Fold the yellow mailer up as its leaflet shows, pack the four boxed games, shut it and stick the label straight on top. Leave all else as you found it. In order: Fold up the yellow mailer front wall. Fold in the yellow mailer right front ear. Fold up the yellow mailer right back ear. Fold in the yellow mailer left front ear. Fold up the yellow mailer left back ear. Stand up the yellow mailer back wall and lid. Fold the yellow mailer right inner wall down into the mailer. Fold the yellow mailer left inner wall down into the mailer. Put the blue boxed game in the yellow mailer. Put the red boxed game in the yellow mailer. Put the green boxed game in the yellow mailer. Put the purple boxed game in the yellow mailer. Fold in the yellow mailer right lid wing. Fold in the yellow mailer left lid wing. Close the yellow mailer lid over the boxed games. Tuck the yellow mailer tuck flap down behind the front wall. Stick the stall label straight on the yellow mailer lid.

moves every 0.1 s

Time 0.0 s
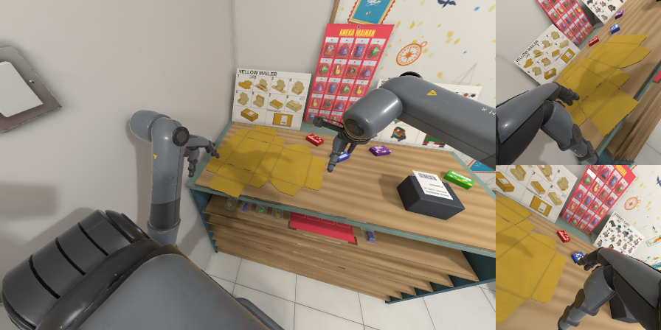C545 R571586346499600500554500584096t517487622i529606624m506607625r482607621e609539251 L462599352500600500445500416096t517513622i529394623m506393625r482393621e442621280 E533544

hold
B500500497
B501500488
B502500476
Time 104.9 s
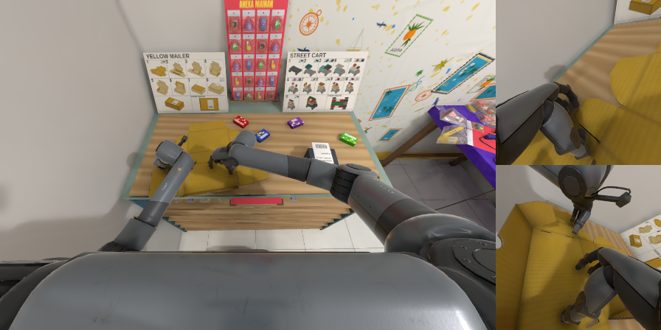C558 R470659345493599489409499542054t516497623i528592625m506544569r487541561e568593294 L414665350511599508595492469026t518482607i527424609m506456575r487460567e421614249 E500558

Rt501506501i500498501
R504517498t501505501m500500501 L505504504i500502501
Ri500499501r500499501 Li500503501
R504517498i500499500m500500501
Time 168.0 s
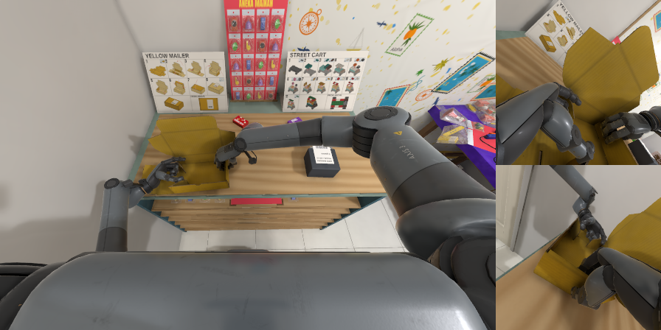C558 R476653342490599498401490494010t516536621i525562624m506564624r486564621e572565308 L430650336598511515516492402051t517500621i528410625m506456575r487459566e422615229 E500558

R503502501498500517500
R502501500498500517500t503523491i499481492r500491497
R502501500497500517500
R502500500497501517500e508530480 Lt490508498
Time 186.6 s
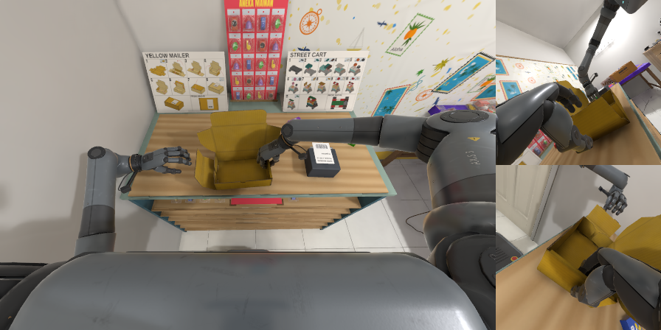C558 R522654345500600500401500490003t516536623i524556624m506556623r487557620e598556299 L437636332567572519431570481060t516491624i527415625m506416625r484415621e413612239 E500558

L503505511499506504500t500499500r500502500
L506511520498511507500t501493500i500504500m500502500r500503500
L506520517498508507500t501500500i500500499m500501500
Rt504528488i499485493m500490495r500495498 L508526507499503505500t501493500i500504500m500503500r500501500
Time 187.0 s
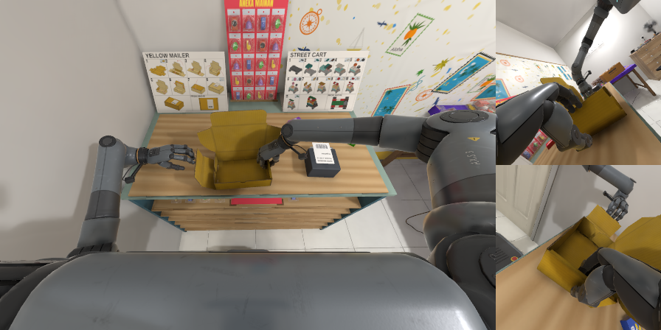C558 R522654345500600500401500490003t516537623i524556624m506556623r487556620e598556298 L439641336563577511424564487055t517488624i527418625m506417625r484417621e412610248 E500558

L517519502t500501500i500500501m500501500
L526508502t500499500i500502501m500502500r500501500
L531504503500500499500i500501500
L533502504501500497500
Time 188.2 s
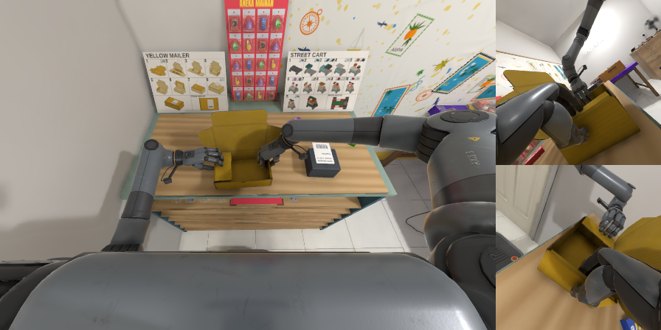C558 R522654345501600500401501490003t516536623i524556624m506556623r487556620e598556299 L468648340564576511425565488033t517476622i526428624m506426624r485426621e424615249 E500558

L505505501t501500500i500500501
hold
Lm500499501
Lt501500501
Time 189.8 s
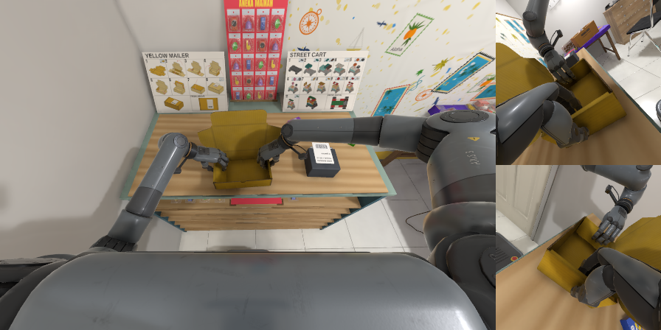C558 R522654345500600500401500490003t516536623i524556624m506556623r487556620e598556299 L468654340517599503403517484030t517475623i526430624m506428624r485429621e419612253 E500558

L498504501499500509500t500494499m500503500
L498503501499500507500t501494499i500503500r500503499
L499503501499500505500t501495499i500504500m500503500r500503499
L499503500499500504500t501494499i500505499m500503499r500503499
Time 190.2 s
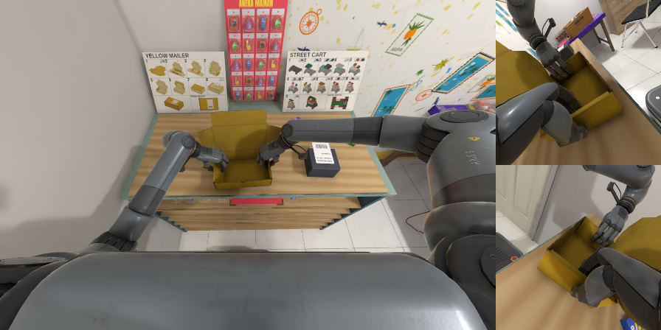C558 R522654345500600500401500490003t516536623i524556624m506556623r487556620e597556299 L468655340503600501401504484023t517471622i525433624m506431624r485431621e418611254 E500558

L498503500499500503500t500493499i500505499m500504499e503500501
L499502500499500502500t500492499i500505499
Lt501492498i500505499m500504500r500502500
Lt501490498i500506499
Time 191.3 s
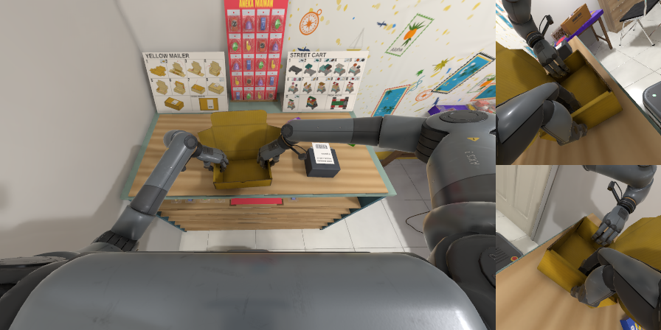C558 R522654345500600500401500490003t516536623i524556624m506556623r487556620e597557299 L467655340502600501401502484017t517469622i525436624m506434624r486433621e419612255 E500558

L496501500501500487500t502480493i499511497m500508498r500504499
L496501500501500484500
L496501500501500483500t503479493i499513496m500509497r500505499
L497500501501499483500
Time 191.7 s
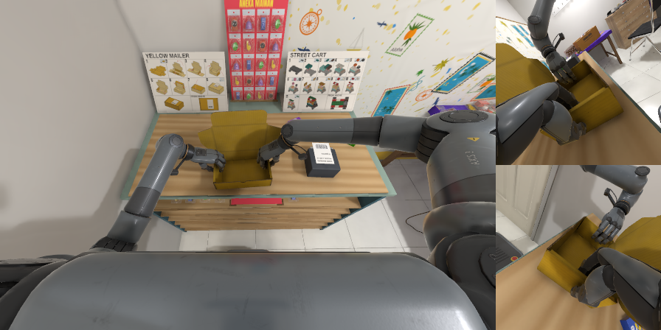C558 R522654345500600500401500490003t516536623i524556624m506556623r487556620e598557299 L467655339525597502404525484013t517466622i525437624m506435625r486433621e419612252 E500558

L497500501502499483500t503480493i499514495m500509496r500506498
Rt505529487r500495497 L498499501502500483500t503480492r500506498
L499499500501500486500t503479492i499513495m500509497r500506498
L502500501500500497500t503480492
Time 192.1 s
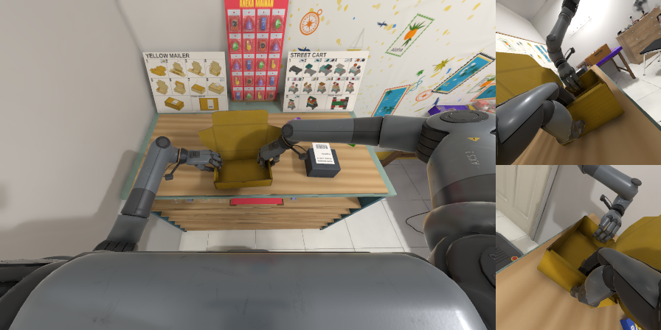C558 R522654345500600500401500490003t516536623i524556624m506556623r487556619e598557299 L466655339543590504411543484005t517462621i525441623m506439623r486436620e420613250 E500558

Rr500496498 L504500501499500508500i499512495m500508497r500505499
L506499501499500514500t504479491i499513495r500505499
L506500501499500516500t504478490r500505499
L506500501499500517500t504476489r500505499
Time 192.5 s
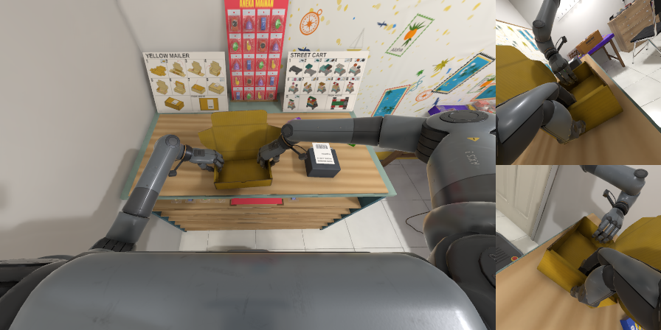C558 R522654345500600500401500490003t516536623i524556624m506556623r487556619e598557299 L466655339523597503404524484005t517462621i524443623m506441623r486438620e419612251 E500558

L506500501499499517500t504475489i499512495
L506501502498499516500t504475488r500505499
L505502502498500514500t504474488
L504502501499500509500
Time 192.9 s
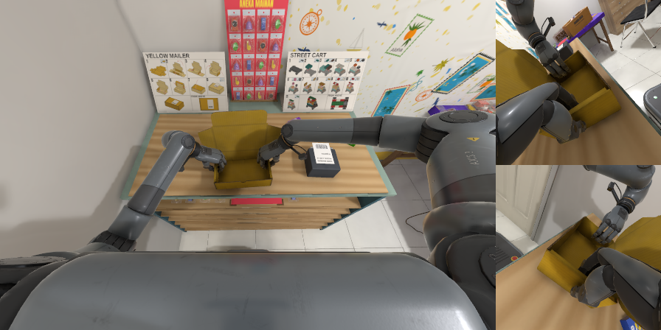C558 R522654345500600500401500490003t516536623i524556624m506556623r487556619e598557299 L467655340502600500401502484004t517463622i524444622m506442622r486440620e418611255 E500558

Li499510496
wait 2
Rt503515495i500492497m500495498r500498499
Rt500501500i500499500m500499500r500499500
Rt500499500i500501500m500501500r500501500
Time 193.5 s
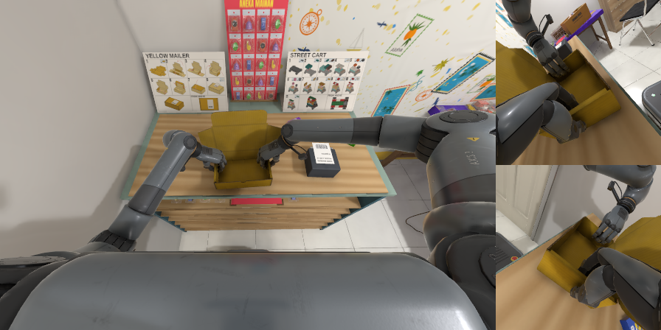C558 R522654345500600500401500490006t516534624i524556624m506556623r487556619e598557299 L467655340500600500401500484004t517463622i524444622m506442622r486440620e418611255 E500558

Rt500499500i500502500m500502500r500502500 Lt505473487
Rt500499499i500503500m500503500r500503500
Rt500499499i500503500m500503500r500504500 L502502501
Rt501493500i501509501m500509501r499509501
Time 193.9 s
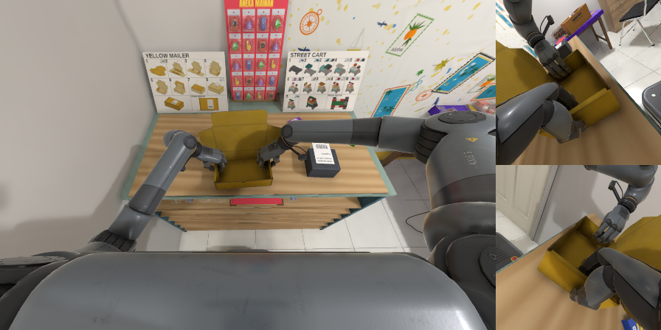C558 R522655345500600500401500490012t515531623i525560624m506560623r486560619e597557299 L467655339500600500401501484004t517463622i524444623m506442622r486440620e418611255 E500558

Rt501492500
Rt502493500r499506501
Rt501498500m500503500r500503501 Lt504471487i499513495m500508498
Rt500501500i500501500
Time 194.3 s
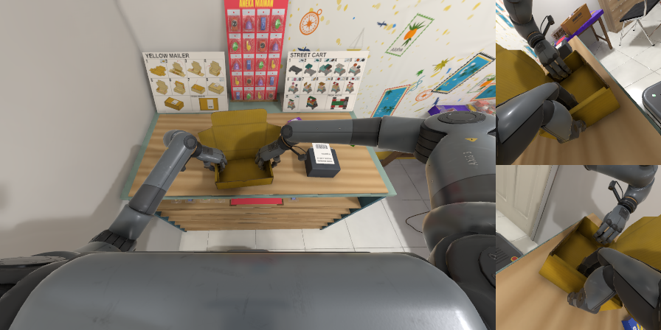C558 R522655345500600500401500490026t517524623i525567625m506567624r486567621e597557299 L467655340501600500401501484004t517463622i524443623m506442623r486440620e418611255 E500558

Ri500501500m500501500
hold
Rm500500501
R500491501
R500474501
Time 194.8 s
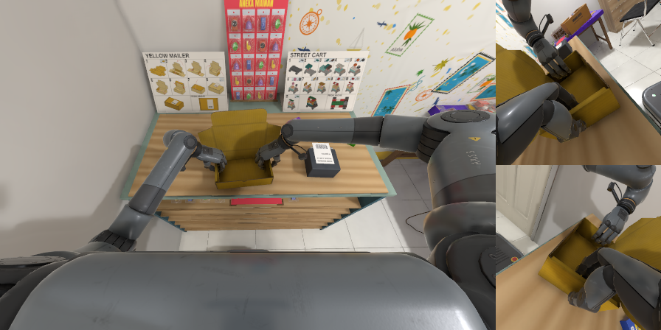C558 R522652345500600500401500490026t517525623i525568625m506568625r486568621e598556298 L467655339501600500401501484004t517463622i524443623m506442623r486440620e418611255 E500558

R498460500e511475496
R493455498500500502500e510472496
R485457495500499504500t500494500i501506500m500506500r499506500
R476465492500498506500t500489500i501511500m500512500r499512500
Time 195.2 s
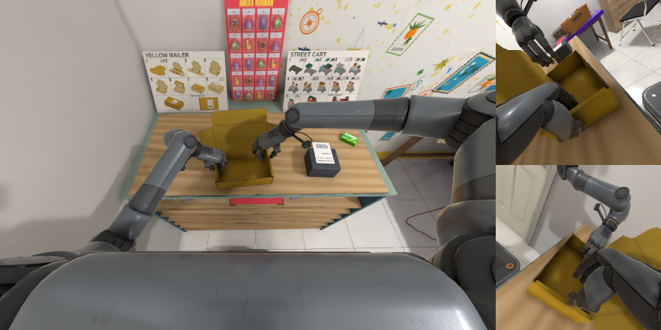C558 R517633343496600501401496489031t517523623i526571625m506571625r485571621e602545297 L467655340501600500401501484004t517463622i524443623m506442623r486440620e418611255 E500558

R478478492500498506500t500484500i501516500m500516500r499513500
R489491496t500482500i502517500m500517500r499515500
R497499500t500482500i502518500m500517499r498517500
Rt500482500i502517500m500518500r498520500
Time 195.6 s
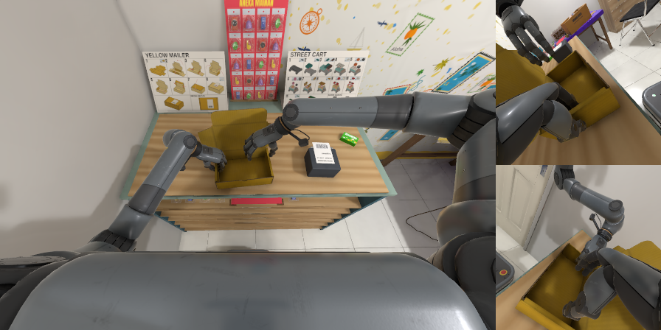C558 R512628341492600501401492487074t517502624i528593625m506592625r483591621e602544297 L467655340501600500401501484004t517463622i524443623m506442623r486440620e418611255 E500558

Rt500483499i501515499m500518500r499516500
Rt500489498m500512500
Ri500505498r499507500
R501500500
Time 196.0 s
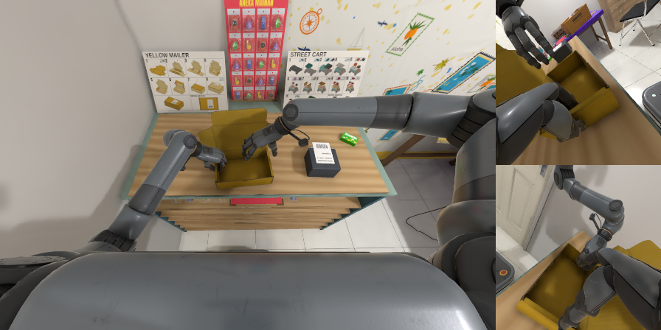C558 R512629341492600501401492487096t516488622i529604624m506607625r482606621e602544297 L467655340501600500401501484004t517462622i524443623m506442623r486440620e418611255 E500558

hold
R501500500
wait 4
Rm500490501r500495501
Ri500503499m500464492r502473498
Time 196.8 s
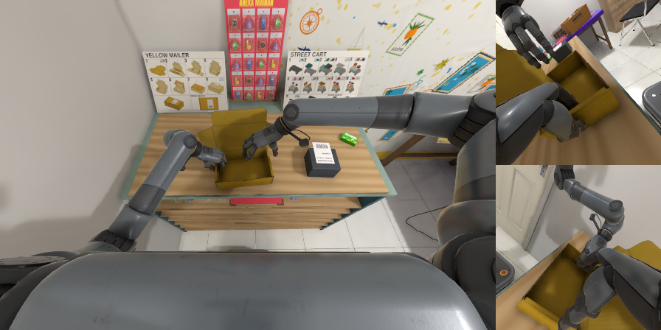C558 R513628341492600501401492487096t516487622i529602625m506601625r482604622e602544297 L467655340501600500401501484004t517462622i524443623m506442623r486440620e418611255 E500558

Rm500445470r505442479 Li499513495m500509496r499504499
Rm500451456r504441454
Rm500474464r502464449
hold
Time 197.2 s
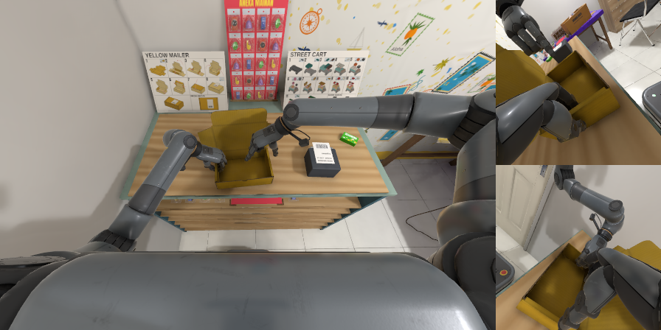C558 R513628341492600501401492487070t516487622i529603624m506545582r487540574e602544297 L467655340501600500401501484004t517463622i524443623m506442623r486440620e418611255 E500558

Rm500498493
Rm500499494r500500496
hold
hold
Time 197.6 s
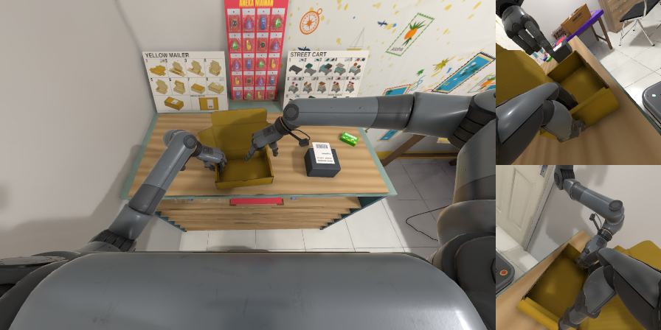C558 R513628341492600501401492487069t516488622i529603624m506544576r487540567e602544297 L467655340501600500401501484004t517463622i524443623m506442623r486440620e418611255 E500558

hold
hold
hold
hold
hold
hold
Lt504471486i499512496r499503499
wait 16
Lr499503499
Lr499503499
Lr499503499
Lr499503499
Lr499503499
Lr499503499
Lr499503499
Li499512495r499503499
Lr499503499
Lr499503499
Lr499503499
Lr499503499
Lr499503499
Lr499503499
Lr499503499
Lr499503499
Lr499503499
Lr499503499
Lr499503499
Lr499503499
R499500500t501509502i500498501 Lr499503499
R495500498500499502500t500515502i499492501 Lr499503499
R491500496501498504500t500517498i499489501 Lr499503499
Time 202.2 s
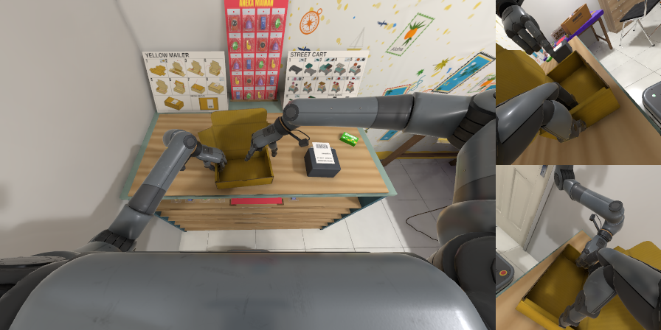C558 R512628341492600501401492487064t517492623i529602625m506543575r487540567e602545297 L467655340501600500401501484004t517463622i524443624m506442623r486440620e418611255 E500558

R488501494501497505500t500513494i499489499 Lr499503499
R486500493501497506500t500511487i499491494 Lr499503499
R484500492501497507500t500511487i499490489 Lr499503499
R482500491500497508500t500510490i499489485e499509500 Lr499503499
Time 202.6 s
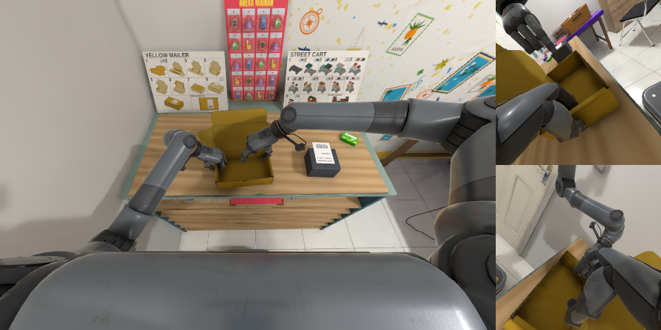C558 R506628338482598502403483482035t517513612i527585620m506543575r487540567e602548297 L467655340501600500401501484004t517463622i524443624m506442623r486440620e418611255 E500558

R480501490500497508500t500505495i499490489e497510501 Lr499503499
R479501490501497509500t500502498i499492494e498512500 Lr499503499
R479501489501496509500t500502500i500497499 Lr499503499
R479500489501496509500t500501500i500499500 Lr499503499
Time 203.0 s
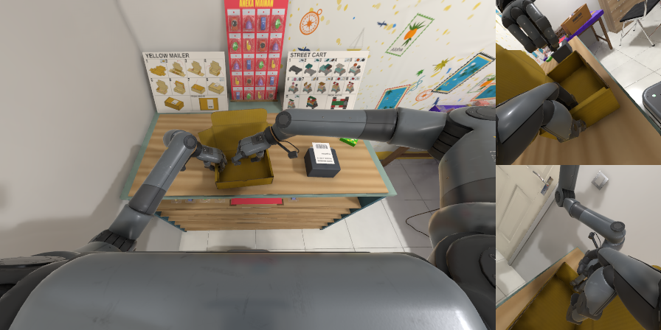C558 R496629333470595501407471477024t517518607i526574609m506543575r487540567e601554297 L467655340501600500401501484004t517463622i524443624m506442623r486440620e418611255 E500558

R478500490501496509500t501506499i500496498m500500498r500500499 Lr499503499
R478501489501496509500t501500500i500499500m500501500r500500501 Lr499503499
R478501489501496509500t500504500i499495499m500500499r500500499 Lr499503499
R479501490501497509500t499499501i500501501m500500501r500500501 Lr499503499
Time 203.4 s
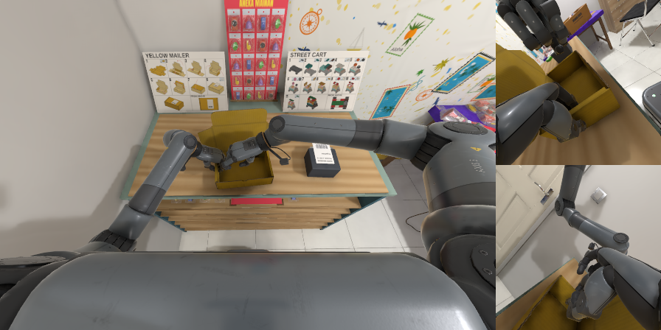C558 R488628329459591501413461472020t518521607i526572608m506544574r487540567e598563296 L467655340501600500401501484004t517463622i524443624m506442623r486440620e418611255 E500558

R478502490500497508500 Lr499503499
R477504491500497507500t500498500e488516502 Lr499503499
R477506493501498505500 Lr499503499
R478508495501499503500 Lr499503499
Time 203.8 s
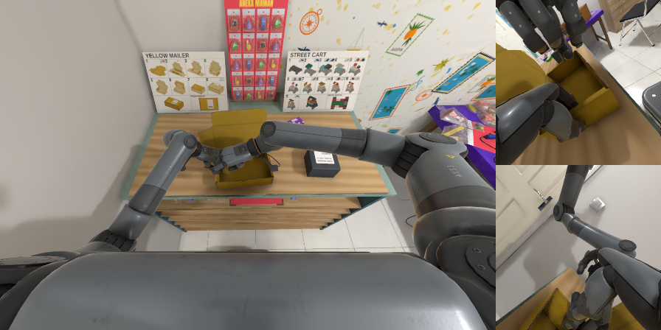C558 R476630324448585500419451468021t517521608i526572609m506544575r487540567e594570297 L467655340501600500401501484004t517463622i524443624m506442623r486440620e418611255 E500558

R479509497500499502500 Lr499503499
R481509498 Lr499503499
R483508498 Lr499503499
R485507499 Lr499503499
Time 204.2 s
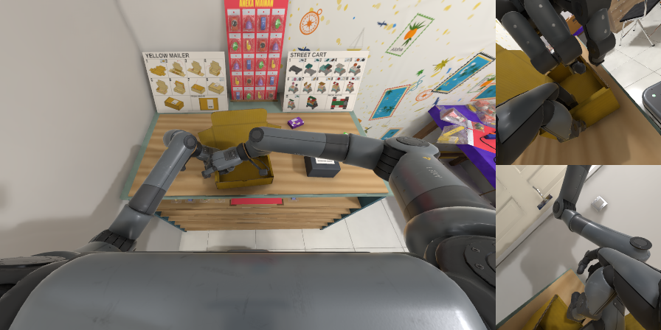C558 R468633323447585499420449467021t517520608i526572609m506544575r487540567e587574299 L467655340501600500401501484004t517463622i524443624m506442623r486440620e418611255 E500558

R487506499e488501505 Lr499503499
R489506499 Lr499503499
R493503500 Lr499503499
Lr499503499
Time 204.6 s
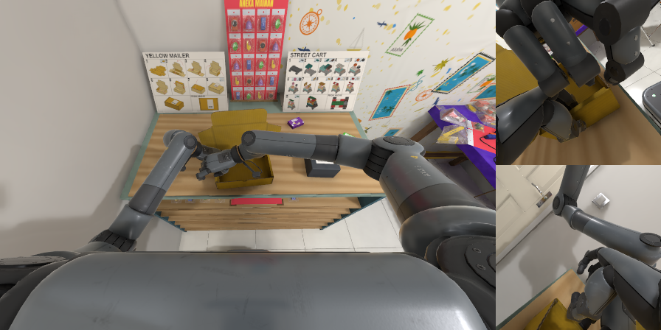C558 R463636322447585499420449467021t517520608i526572609m506544575r487540567e583575300 L467655340501600500401501484004t517463622i524443624m506442623r486440620e418611255 E500558

Lr499503499
Lr499503499
Lr499503499
Lr499503499
R498506501 Lt504477490i500509497m500507497r499502500
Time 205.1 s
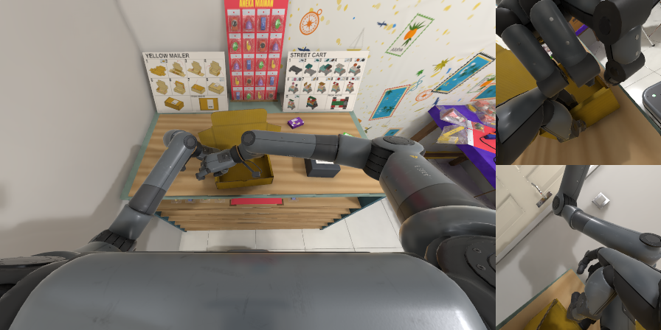C558 R463636322447585499420449467021t517520608i526572609m506544575r487540567e583575300 L467655340501600500401501484004t517463622i524443624m506442623r486440620e418611255 E500558

R494514501 Lt503482493i500507497m500506497r499502500
R493518501 Lt502485495i500505498m500505498r499501500
R496517501 Lt502488495i500504498m500504498r499502500
R499512501 Lt502489496i500503499m500503498r499502500
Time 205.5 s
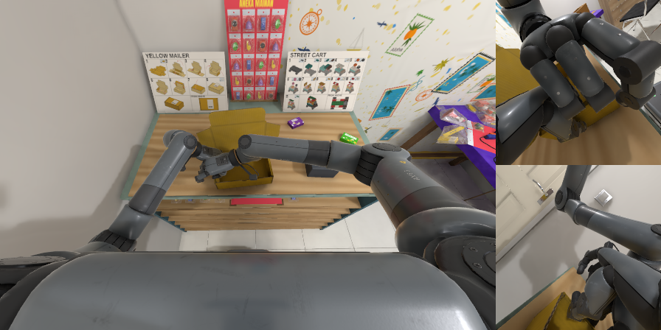C558 R460641323447584499420449467019t517522606i526572609m506544575r487540567e579580299 L467655340501600500401501484005t517464622i524443623m506442623r486440621e418611255 E500558

Lt502490497m500503499
R500508500t500497502 Lt501491497i500502500m500502499
Rt500496503 Li500501500
Rt501495503 Lt501492498
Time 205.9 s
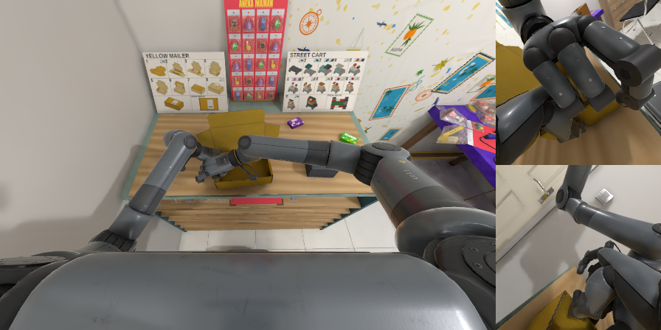C558 R460642323447585500420450467017t517524606i526572609m506544575r487540567e579580300 L467655340500600500401500484006t517464622i524443624m506442623r486441621e418611255 E500558

Rt501494503
R500508501t501493503
R500510501t501492503 Lm500501500
R499511500t501492504
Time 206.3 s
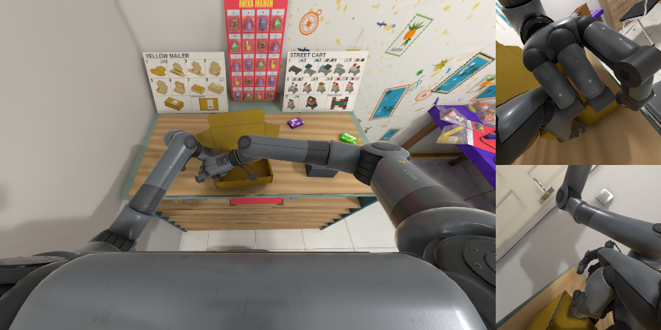C558 R460642323447585500420450467018t517524606i526572609m506544575r487540567e578580300 L467655340500600500401500484006t517465623i524443624m506441623r486441621e418611256 E500558

R499513500t501491504 L501502501500500500500t502492498
R500514500
R500515500t502489504
R500516500t502488504 L501502501
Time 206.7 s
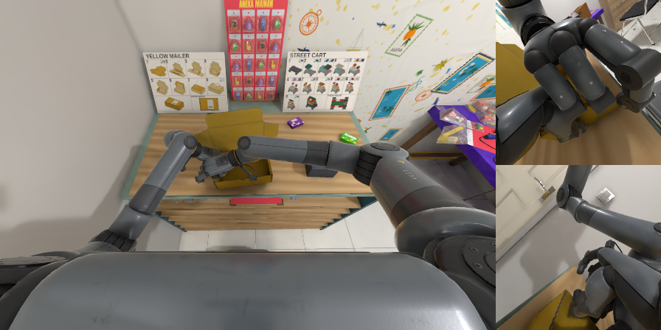C558 R460642323448585501420451467016t517525606i526572609m506544575r487540567e578580300 L467655340500600501401500484007t517465623i524443624m506441623r486441621e418611256 E500558

R500517500t502486505
R500518500t502485505
Rt503483505
Rt503482505
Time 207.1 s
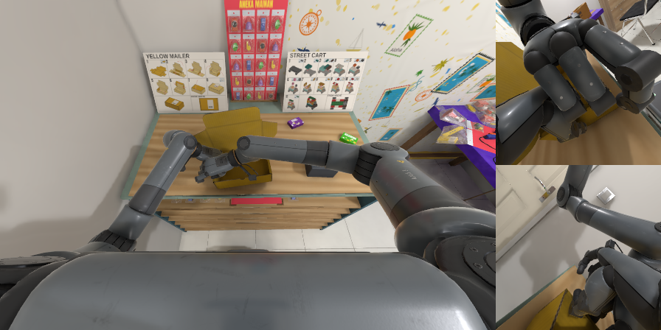C558 R460642323448585501420451466015t516526607i526572609m506544575r487540567e578580300 L467655340500600501401500484007t517465623i524443624m506442623r486441621e418611256 E500558

Rt503480504
hold
Rt504479503
Rt504479502
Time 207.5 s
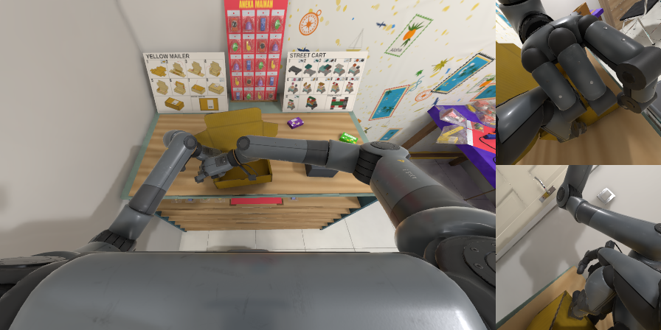C558 R460642323448585501419451466018t516524608i526572609m506544575r487540567e578580301 L467655340500600501401500484007t516465623i524443624m506442623r486441621e417611256 E500558

Rt505481501e497520489
Rt505484500e498529482
Rt505486499e497537476 Li500501500
R500521500t505488499e495540472 Lr500502499
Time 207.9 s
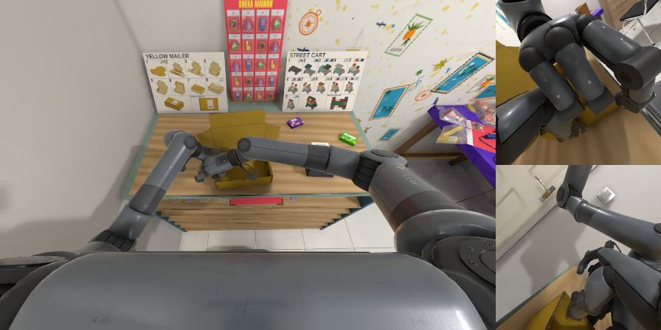C558 R460642324448586502419452466020t518521608i526572609m506544575r487540567e578584298 L467655340500600501401500484007t516465623i524442624m506441623r486441621e417611256 E500558

Rt505489498e493538473 Lt503492497
hold
Rt504489500
Lt503492498
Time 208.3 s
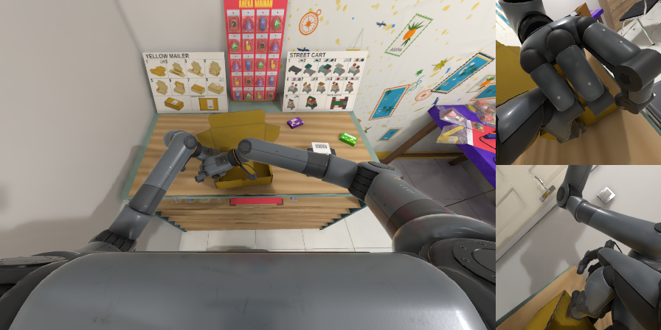C558 R460642324448586502419452466019t518522607i526572609m506544575r487540567e578590293 L467655340500600501401500484007t517465622i524442624m506441623r486441621e417611256 E500558

Lr500501500
hold
R499515499 Lt503486496i500504499m500503499r500502499
R500501499 Lt505476490i499510496m500506498r500504498
R506486500 Lt506469484i499515493m500508496r500506498
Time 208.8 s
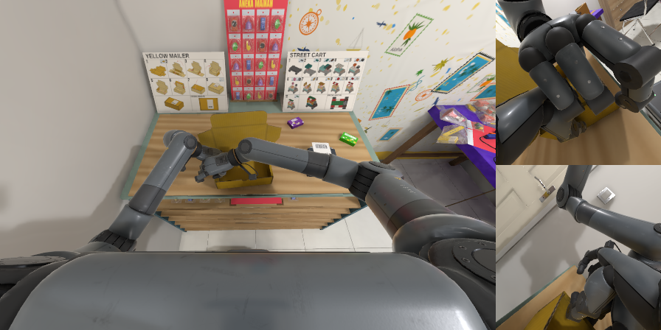C558 R461641323449586501419452466023t519518608i526572609m506544575r487540567e579589293 L467655340500600501401501484005t517463622i524443624m506441623r486440621e418611255 E500558

R524476503t502493499 Lm500509496r500505498
R543471505499501502500t498503499 Lt505470485i499517493m500510496
R555475507498505500500t496507499 Lr500505498
R558481511496510497500e546477482 L499501498500502501500
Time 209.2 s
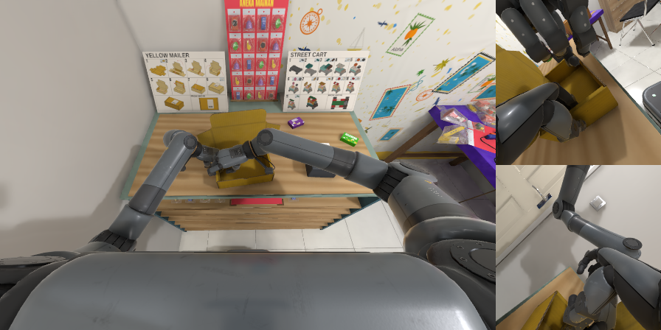C558 R474631324447585501419450468027t520514608i526572609m506544575r487540567e594585287 L467655339501600501401501484004t517462622i524442624m506442623r486441620e418611255 E500558

R558491516494518493500t498505500e545470481 L495501496500509500500
R557499519493524490500e541465481 L491501495500515500500
R557502520492527489500e536463481 L490501494500517501500
R557502521492528489500e530462482 L492500494500516501500i499519492r500502500
